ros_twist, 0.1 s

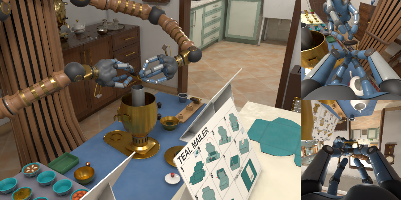R 495 92 1014, 21 93 -29, -64 36 68, 34, tips 0 -27 179, 26 0 179, 0 26 179, -26 0 179. L 529 175 978, -62 -73 -30, -58 17 79, 5, tips 0 15 176, 10 2 175, 0 -9 175, -13 -1 177. Base. Camera 1297 -897 1504, -50 74 -45, 83 55 -2

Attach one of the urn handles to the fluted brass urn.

right_twist: {linear: {x: 0.013, y: 0.079, z: -0.028}, angular: {x: 0.01, y: 0.01, z: -0.05}}
right_gripper: {position: 0.033}
right_thumb: {thumb_x: 0.000, thumb_y: 0.000, thumb_z: 0.000}
right_index: {index_x: 0.000, index_y: 0.000, index_z: 0.000}
right_middle: {middle_x: 0.000, middle_y: 0.000, middle_z: 0.000}
right_ring: {ring_x: 0.000, ring_y: 0.000, ring_z: 0.000}
left_twist: {linear: {x: 0.000, y: 0.000, z: 0.000}, angular: {x: 0.00, y: 0.00, z: 0.00}}
left_gripper: {position: 0.000}
left_thumb: {thumb_x: 0.000, thumb_y: 0.000, thumb_z: 0.000}
left_index: {index_x: 0.000, index_y: 0.000, index_z: 0.000}
left_middle: {middle_x: 0.000, middle_y: 0.000, middle_z: 0.000}
left_ring: {ring_x: 0.000, ring_y: 0.000, ring_z: 0.000}
cmd_vel: {linear: {x: 0.000, y: 0.000}, angular: {z: 0.00}}
